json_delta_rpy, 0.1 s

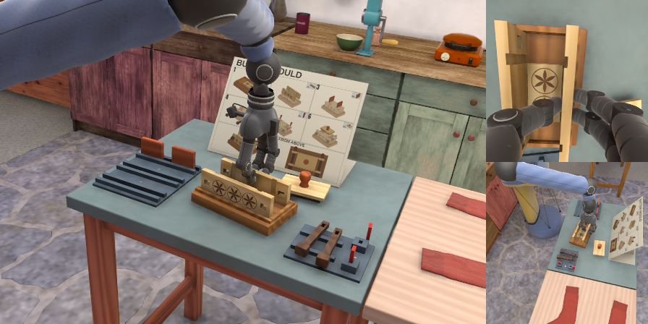R 616 -723 80, 2 -1 -100, 96 -29 2, 8, tips 0 -16 176, 15 14 178, -15 14 178. Base. Camera -415 -999 652, 85 26 -45, 32 -95 7

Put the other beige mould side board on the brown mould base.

{"arm": {"grip": 0.06, "thumb": {"thumb_x": 0.0, "thumb_y": -3.2, "thumb_z": 0.1}, "index": {"index_x": 0.0, "index_y": 2.1, "index_z": 0.1}, "middle": {"middle_x": 0.0, "middle_y": 2.1, "middle_z": 0.0}}}
